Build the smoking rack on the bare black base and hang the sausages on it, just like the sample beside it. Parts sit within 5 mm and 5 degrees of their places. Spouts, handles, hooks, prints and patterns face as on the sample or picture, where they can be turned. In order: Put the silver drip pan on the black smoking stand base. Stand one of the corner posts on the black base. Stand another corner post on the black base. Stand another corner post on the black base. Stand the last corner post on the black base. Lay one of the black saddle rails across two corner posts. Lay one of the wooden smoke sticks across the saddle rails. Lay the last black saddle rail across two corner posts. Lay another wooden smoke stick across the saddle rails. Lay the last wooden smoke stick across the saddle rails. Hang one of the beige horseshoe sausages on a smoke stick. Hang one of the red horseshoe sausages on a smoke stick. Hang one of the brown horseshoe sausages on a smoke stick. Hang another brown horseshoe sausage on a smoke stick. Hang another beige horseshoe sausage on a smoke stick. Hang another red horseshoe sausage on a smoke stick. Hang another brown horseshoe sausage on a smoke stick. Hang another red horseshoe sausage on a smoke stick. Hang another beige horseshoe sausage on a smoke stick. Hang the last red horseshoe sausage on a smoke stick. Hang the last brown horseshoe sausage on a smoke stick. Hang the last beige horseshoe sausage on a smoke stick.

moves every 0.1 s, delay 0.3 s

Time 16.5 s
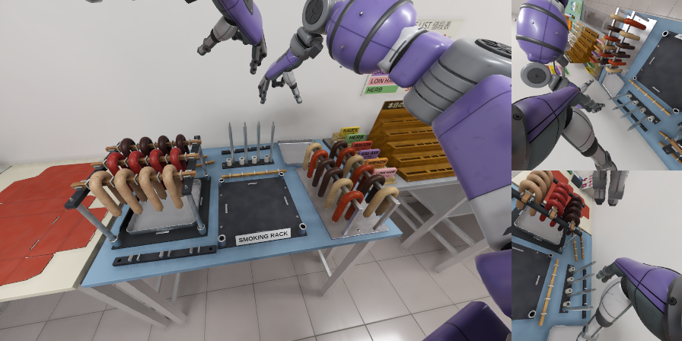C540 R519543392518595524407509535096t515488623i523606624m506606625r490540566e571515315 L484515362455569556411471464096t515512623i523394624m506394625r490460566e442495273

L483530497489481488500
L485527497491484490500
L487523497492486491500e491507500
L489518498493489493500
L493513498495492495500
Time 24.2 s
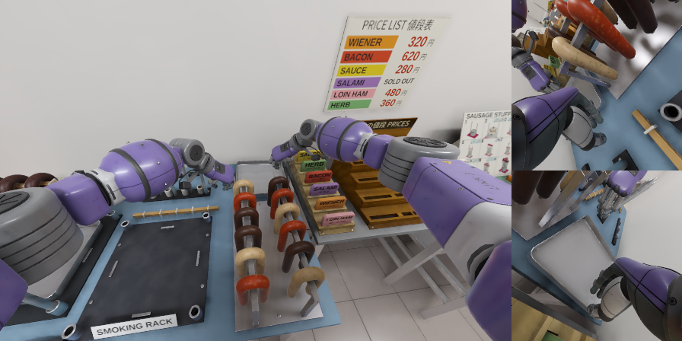C540 R528613395512590541401513500018t515530624i524563625m506563625r490540566e574548314 L467611361472588537404476483017t515469624i523437625m506437625r490460566e429547276

R499508500
R500503500
hold
hold
Rt500505500i500497501m500495500
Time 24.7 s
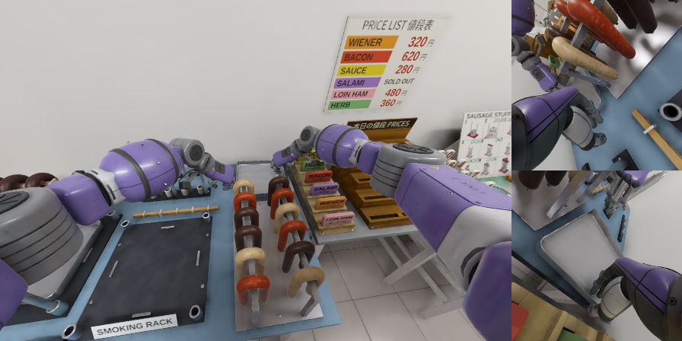C540 R529620396513590541401514500018t515530624i523562625m506563625r490540566e572552314 L467611361472588537404476483017t515469624i523437625m506437625r490460566e429547276

hold
Rt500505500i500496500m500495500
Rt500505500i500494500m500495500
Rm500495500
Rt500501500i500495500m500495500
Rt500501500
Rt501509497i500497498m500498498r500500499
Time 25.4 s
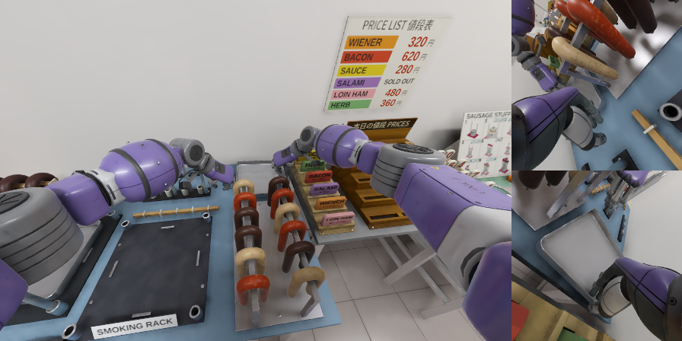C540 R529620396513590541401514500008t515535624i523558625m506558625r490540566e572552314 L467611361472588537404476483017t515469624i523437625m506437625r490460566e429547276

Rt502517493i499495497m499495496r500500497
Rt502522491i498492496m499493495
R496500499t501514495i499495498m499495498r500500497
R490500497t501513496r500500497
R484500496t502514495i499494498r500500497
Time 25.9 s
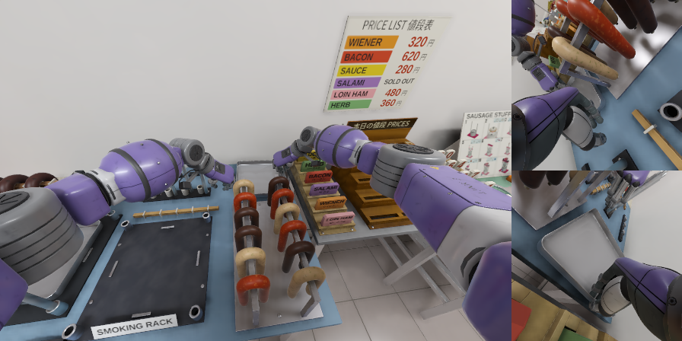C540 R530620396513590541401515500000t515538624i523552624m506553624r490540565e572552314 L467611361472588537404476483017t515469624i523437625m506437625r490460566e429547276

R483500495t502517494m500494497r500500497e498496502
R483500495t502519492i498493497r500501497
R484500495t502514495i499495498m500496498
R484500496r500501498
R485500496r500501498
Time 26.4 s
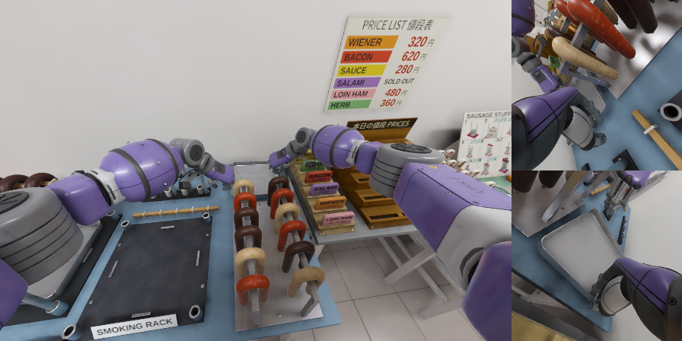C540 R524620394513590541401515500000t515538624i523552624m506552624r490540560e571552314 L467611361472588537404476483017t515469624i523437625m506437625r490460566e429547276

R488500497t501515495
R494500498t501514495r500501499
Rr500501499
Ri498495498
hold
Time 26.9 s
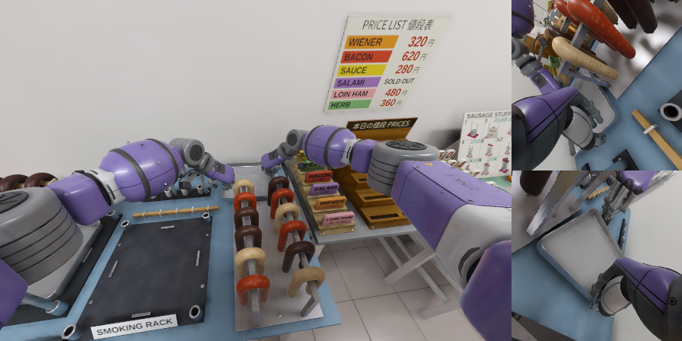C540 R517620392513590541401515500000t515539624i524552624m506552624r490542557e569551315 L467611361472588537404476483017t515469624i523437625m506437625r490460566e429547276

hold
L500503499
L500506498501499500500
L500506498
L500506498
L500510499
L500514500
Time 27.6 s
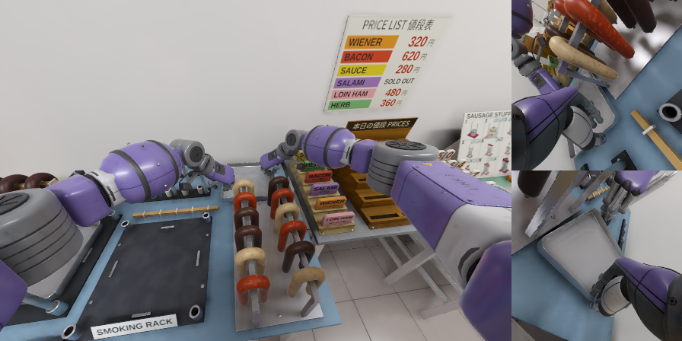C540 R516620392513590541401515499000t515539624i523552625m506553624r490543556e569551315 L467612361472588537404476483017t515469624i523437625m506437625r490460566e429548275

L500515500
L500513500
L501508500
L500503500
hold
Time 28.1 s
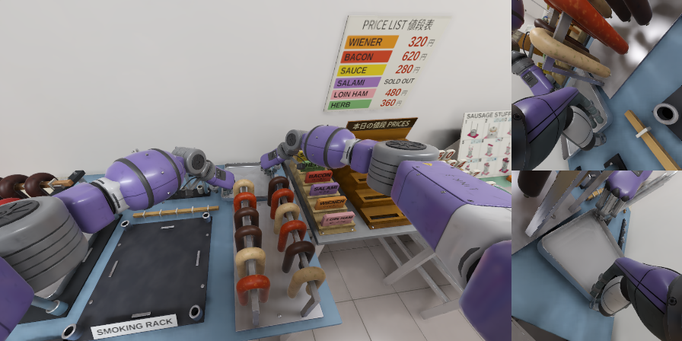C540 R516620392513590541401515500000t515539624i523553625m506553624r490543556e569551315 L467618360471588538404477482017t515469624i523437625m506437625r490460566e430551275

Li501499500
Lt500496500i501502500m500503500
Lt500494500i501504500m500505500
Lm500505500
L500501500t500495500i500504501m500505500
Lt500495500i500504501m500505500
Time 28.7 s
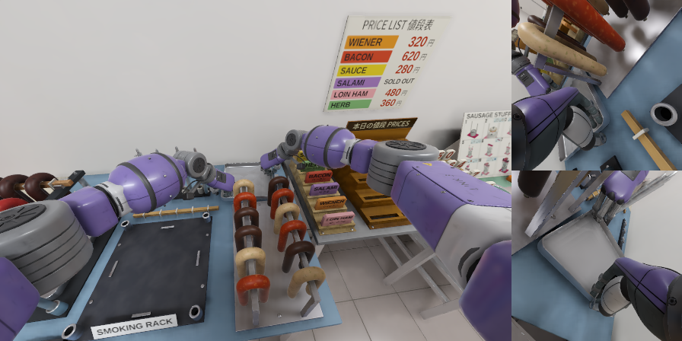C540 R516620392513590541401515500000t515539624i523553625m506553624r490543556e569551315 L467620360472588538404477482015t515469625i524438625m506438626r490460566e430552275

Lt500495500i500504501m500506500
R500498501 L499498500t500495500i500500499m500501500
R500485501 L499486500t500493497i499504498m500504497r500500499
R500469501i499493497 L499470501t501485494i498508497m499508495r500500497
R501456500t501516494i499492497m499493497 L500455501t501485494i498510497m499510495e490473502
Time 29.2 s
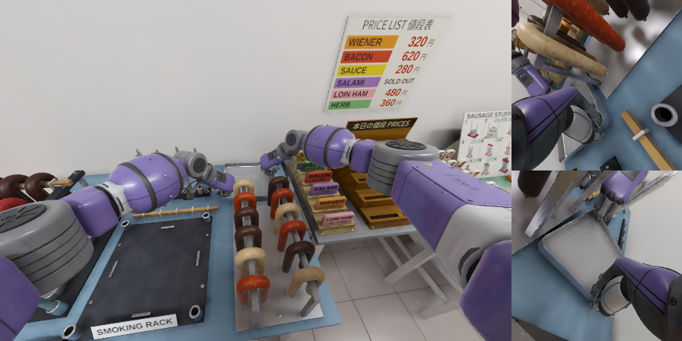C540 R516620392513590541401515500000t515539624i523553625m506553624r490543556e569551315 L467620360472588538404477482001t515461625i524445626m506445626r490460566e430552275

R501451500t502517493i498491497m499492496 L500450500t501486494i498508497m500507496r500500497
R500446502t502518492i498491496e507473502 L500446500t502484493i498508496m500507496r500500497
R499447501500499500500m500492495e505474501 L499448499500499500500t502482492i498509496m500508496r500500497
R496447495e506475500 L497447493t502480492i498510496m499509496r500500497
R494450488500499500500e509478497 L495451486500499501500r500499497
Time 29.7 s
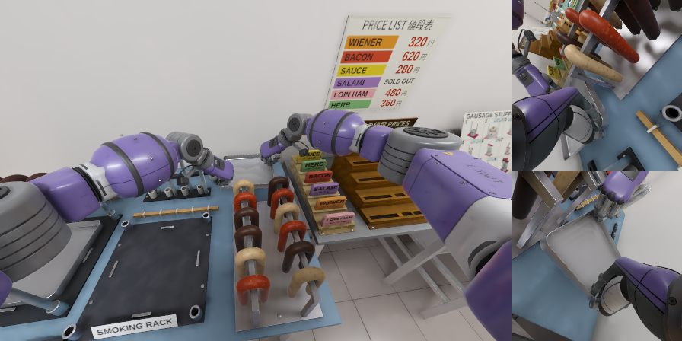C540 R516604392513590541401514500000t515540624i523553625m506553625r490543556e574543315 L467603360471588538404477482000t515460624i524446625m506446625r490460563e426543275

R492454480500498500500e512481496 L493454478500498500500
R490456474e513481495 L491457472r500499498
R488461470e512482494 L489461467499499500500
R486461467500499500500e510482494 L487462465r500499498
R483467463 L484467461500499501500
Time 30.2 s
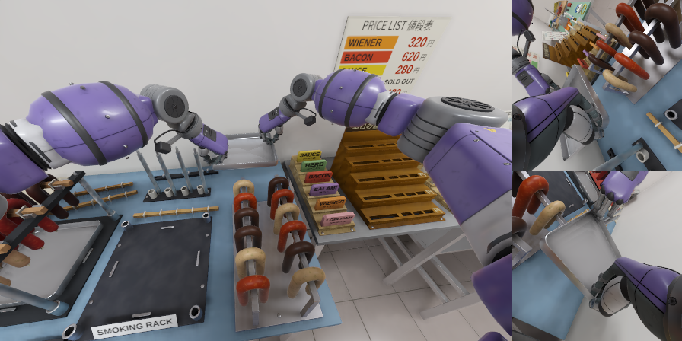C540 R514577387512590542401514497000t516540624i524553625m507553624r490543556e578531314 L465576355471588538405477480000t515460624i524446625m506446625r490459558e418528272

R481474460499499500500 L482475459
R478481459 L479482457499499500500
R474488457500498500500 L475489455499498500500
R472500457 L473499456e471499461
R471508457e493495503 L471508457e472504457
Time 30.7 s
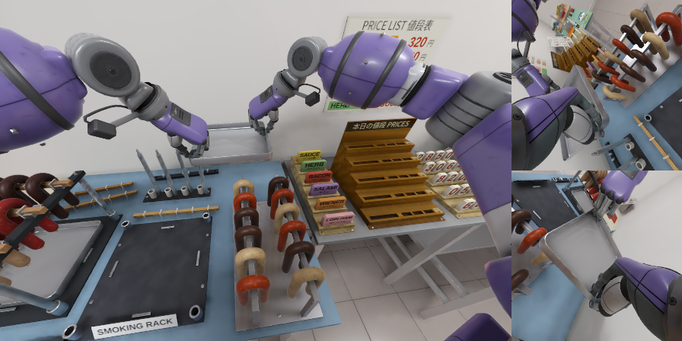C540 R506559369511590542401514496000t516540623i524553625m507553624r490543556e584523311 L458558335470588537405476479000t515460624i524446625m506446625r490458556e403518259

R471517460e489498505 L471517460e475511456
R470523463e485502507 L470523462499499500500e478515456
R471527466500499500500e482505509 L471527466e482516456
R472530468e479508510 L472530468e486516456
R472533469e476510510 L472533468
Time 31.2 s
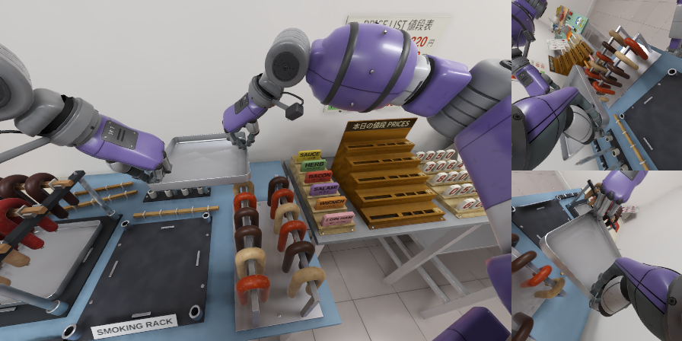C540 R492559346511590542401514494000t516540623i524553625m507553624r490543556e581520312 L444559312469588537406477477000t515459624i524446625m506446625r490458556e388520237

R472535470 L472535470
R472537471 L472536471
R473538472 L472537472
R473539473 L473538473
R474539473500499500500 L473539474
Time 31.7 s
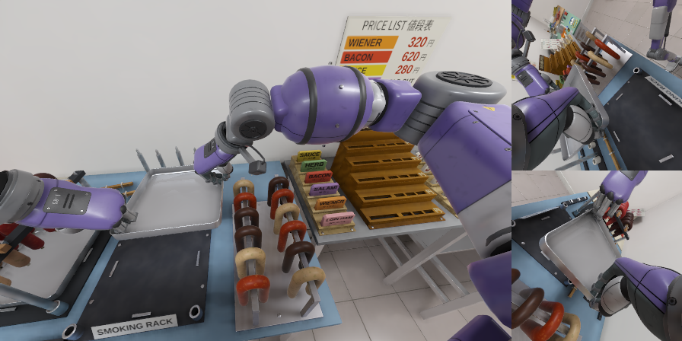C540 R478573331510590542401514494000t516540623i524553625m507553624r490543556e570524317 L431573296469588536406477476000t515459624i524446625m506446625r490458556e381528213

R475540474e465524502 L473539475
R476539477t501517493i497490496e467524500 L475538477
R481534482e476522499 L481533482500499501500
R488526488 L488525489
R495515495 L494514495
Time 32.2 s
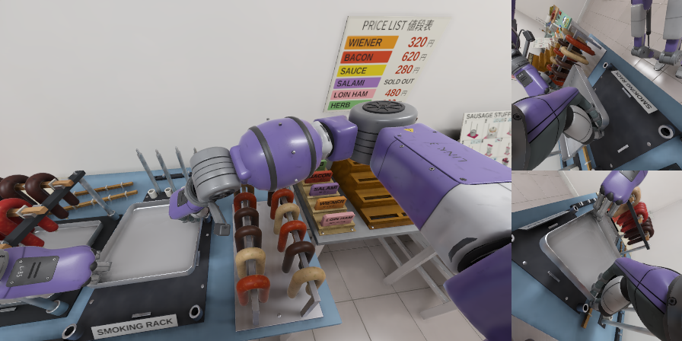C540 R463595315510590542401514493000t516540623i524553625m507553624r490543556e552536320 L416595280469588536406477477000t515459624i524446625m506446625r490458556e382534192

hold
hold
hold
R500502499501500501500 L499501500501500501500t503480492r500499500
R500504499501500502500 L500502499502500502500
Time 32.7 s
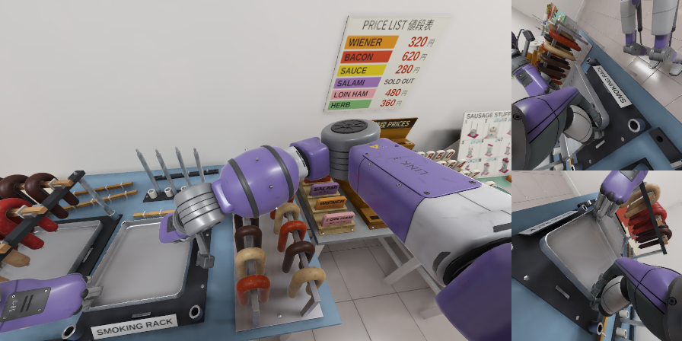C540 R457606310510590542401514493000t515540623i523553625m507553624r490543556e544543319 L410606274469588536406476476000t515459624i524446625m506446625r490458556e383535187

R501505499502500502500 L500502499502500502500
R501504500502500502500 L500502500502500503500
R500503500502500501500 L500502499
R500503500501500501500 L500502499501499502500
R500508499 L500508499
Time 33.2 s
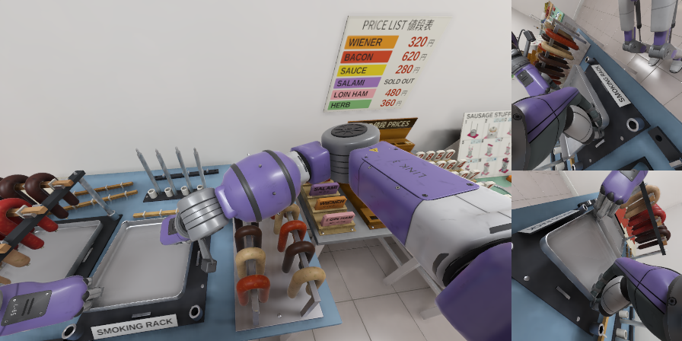C540 R457608309507589544401512493000t515540623i523553625m507553624r490543556e545545319 L410607274467586538406475475000t515459624i524446625m506446625r490457556e383535186

R501514500 L500514500
R500517500 L499517500
R500517500 L499517500
R500517500 L500517499500500500500
R501515500 L500514500
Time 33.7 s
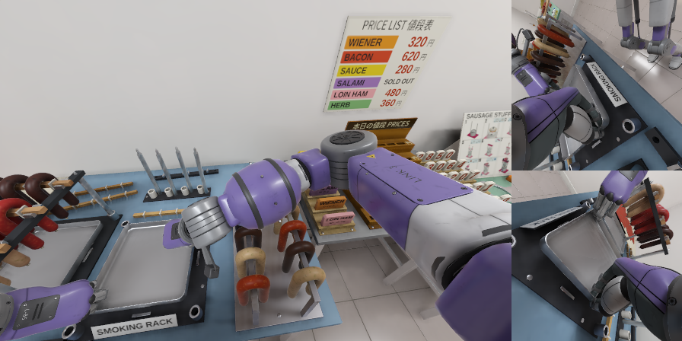C540 R457612309506589545401510493000t515540623i523553625m507553624r490543556e546548318 L410611274465585539407473474000t515459624i524446625m506446625r490457556e383535187

R500509500 L500509500
hold
hold
hold
R501501500t500509497i499495498m499496498 L500500500t501490496i499505498m500504498
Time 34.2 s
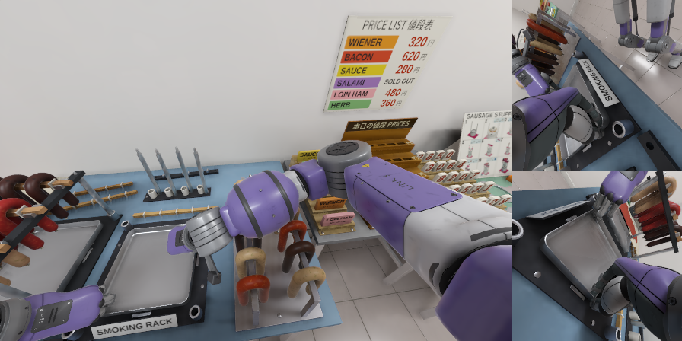C540 R457619309506589545401510493000t515540623i523553625m507553624r490543556e545554317 L410618274465585539407473474000t515459624i524446625m506446625r490457556e383537189

Rt501500500i500499500m500499500 Lt500501500i500500501m500501500
Rt500499500i500501500m500501500 Li500499500m500499500
Rt500499500i500502500m500502500 Lt500501500i500498500m500498500
Rt500499500i500503500m500502500 Lt500501500i500498499m500498500
Rt500498500i500504500m500503500 Lt500502500i500497500m500497500
Rt500491500i500512500m500509500r500499504 Lt500508500i500491500m500491500r500502504
Rt500488500i501518500m500512500r500498506 Lt500512500i500486500m500489500r500501505
Ri501519501m500510501r500497507 Li500490500r500501505
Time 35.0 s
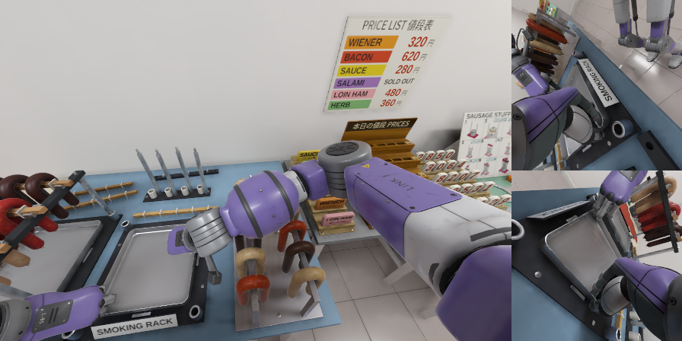C540 R457619309506589545401510493002t515538624i523554624m507556624r490543556e545554317 L410618274465585539407473474003t515462625i524443626m507443625r490457556e383538190

R499500500t500494500i501516501m500506501r500499505 Li500492500r500501505
Ri502512501r500500504 Li500494500r500501505
Ri502509501 Lt500501500r500501504
R500501500i502506502 L499500500i501495501
R500500500i502505502r500500501 L499498500
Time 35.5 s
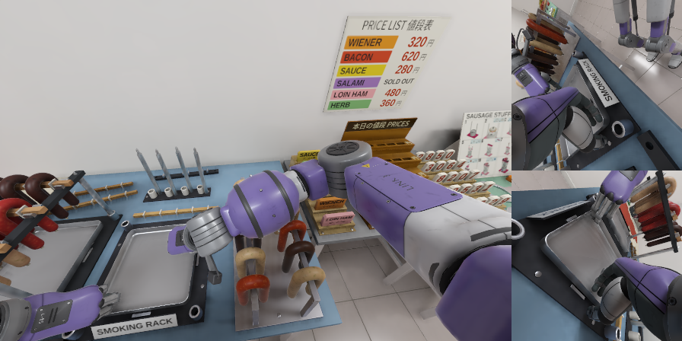C540 R457619310506589545401510493029t515526624i523570624m507568625r490540563e545554317 L410618274465585539407473474026t515474625i523433625m507432626r490459562e383537190

R499493500i502503502e498492502 L500492500
R499482500e499485504 L500483500
R504470502i500496500e506480505 L500475506499497499500i500503500
R513461506498502500500i499493500e517474506 L500472516498492498500i500504500
R521457511496504500500i499494499e527471505 L500472526497488496500
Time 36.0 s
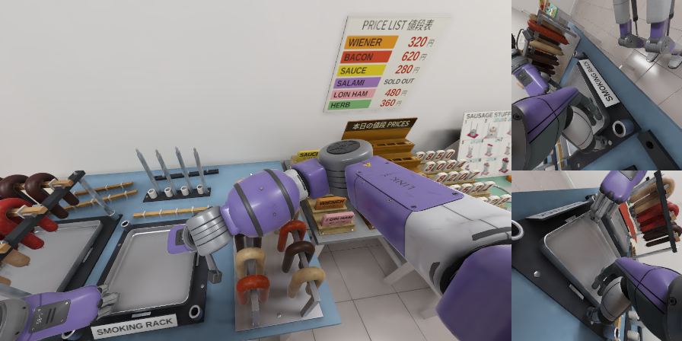C540 R457618310506589545401510493033t515524624i525576626m507569625r490540566e546552317 L410617274465585539407473474029t515474624i524428625m507432626r490460566e383537189

R526455514495505501500e533469502 L499472532496484495500
R529457515495505501500 L500474533496483495500e496495531
R530457516495506501500 L499475533497483495500
R532458517495506501500 L499475533497483494500
R534460518494506501500 L499476533497483494500
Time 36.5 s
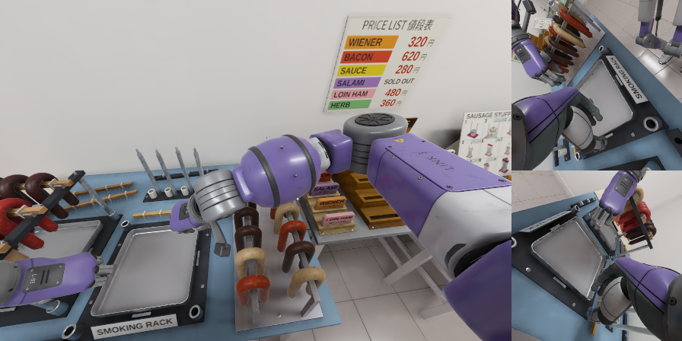C540 R465597313507591541400509497030t515524624i524570625m507569625r490540566e556539319 L410603283464589529411477460028t515474624i524431625m507432626r490460566e382536195

R535463519494506501500 L499475533498483494500
R538466521494507501500 L499474533499483494500
R540472523494507501500 L499474531499483494500
R543477525494507502500e539495478 L499473532499483494500
R545482526494507502500e536497477 L499472532500483493500
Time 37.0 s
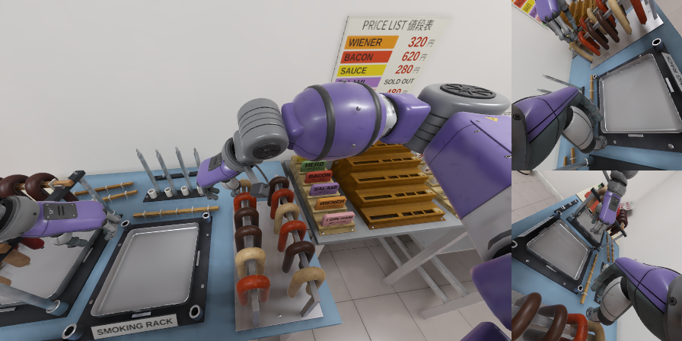C540 R483575323509595530400507507030t515524624i524570625m507569625r490540566e577527315 L409589300467594512426483435028t515474624i524431625m507432626r490460566e381533212

R546487527494506502500e532499477 L499471532501483493500
R547489528494506502500 L498473534501482494500
R547490527495506502500 L498480536501483494500e510490528
R548488528495506502500 L497484539502483494500e512490529
R547486528495506502500 L497487540502483494500
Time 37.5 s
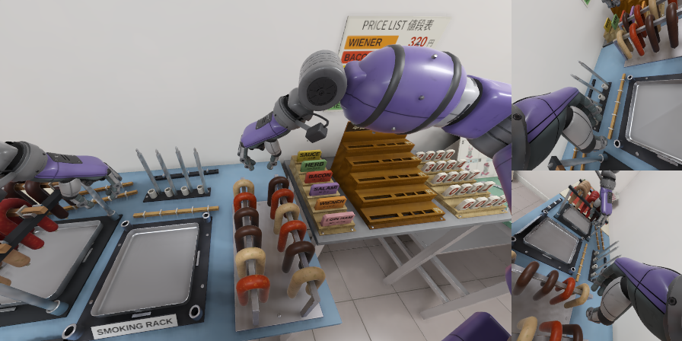C540 R503565334508598520402505518030t515524624i524570625m507569625r490540566e597524303 L409576315476597503446489416028t515474624i524431625m507432626r490460566e384529226

R545483527495506503500 L497489541503483494500
R545483526495506502500 L497493541503483494500
R545481526496506502500 L497493542503482495500
R545480526496505502500 L497493542504482495500
R540484523497504502500 L497495539505484495500
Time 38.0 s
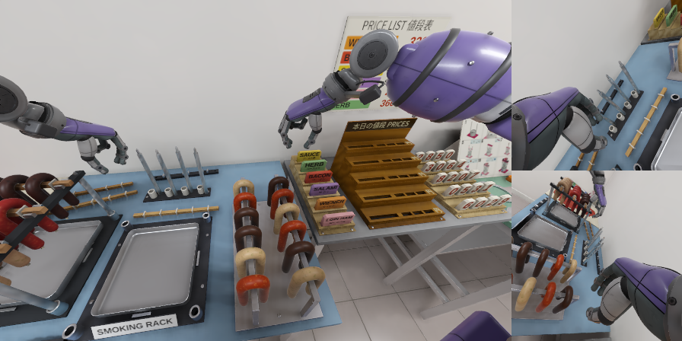C540 R528558349505599509404502528030t515524624i524570625m507569625r490540566e606526295 L408567336488599499474496403028t515474624i524431625m507432626r490460566e391525243

R532488518497504502500 L497497535504485496500
R519493511 L498503525503489498500e518498518
R508497505 L499510514502494499500
L499511505
L499507501
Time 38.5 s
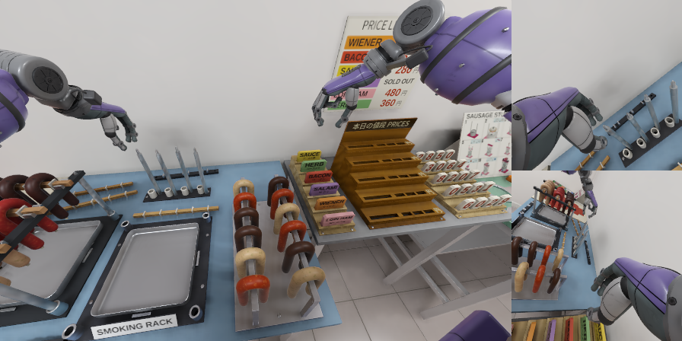C540 R552548362500600501407500537030t515524624i524570625m507569625r490540566e606525294 L406563359499600503508503400028t515474624i524431625m507432626r490460566e403524259

R500500500500501500500
hold
hold
L500505501
L500511501
